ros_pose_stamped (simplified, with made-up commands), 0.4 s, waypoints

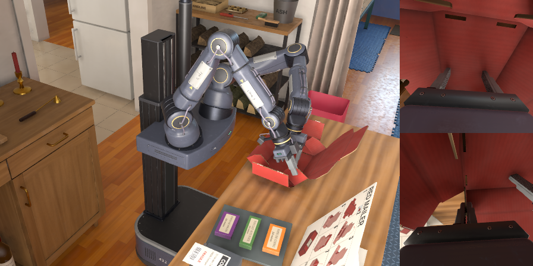R 544 -154 69, 50 0 -86, 1 100 0, 3. L 473 -32 17, 0 -26 -96, 100 0 0, 76. Base. Camera 783 -1351 990, -39 74 -55, 87 49 3
right_pose: {position: {x: 0.5437, y: -0.1542, z: 0.0690}, orientation: {x: 0.005, y: 0.965, z: 0.000, w: 0.261}}
right_gripper: {position: 0.0033}
left_pose: {position: {x: 0.4734, y: -0.0316, z: 0.0169}, orientation: {x: 0.702, y: 0.699, z: -0.094, w: 0.094}}
left_gripper: {position: 0.0755}
base: {forward: 0.0000, left: 0.0000, turn_left: 0.000}

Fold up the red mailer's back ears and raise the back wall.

right_pose: {position: {x: 0.5132, y: -0.1509, z: 0.0434}, orientation: {x: -0.006, y: 0.972, z: 0.003, w: 0.236}}
right_gripper: {position: 0.0000}
left_pose: {position: {x: 0.4748, y: -0.0311, z: 0.0085}, orientation: {x: 0.697, y: 0.704, z: -0.093, w: 0.095}}
left_gripper: {position: 0.0761}
base: {forward: -0.0001, left: 0.0000, turn_left: 0.000}
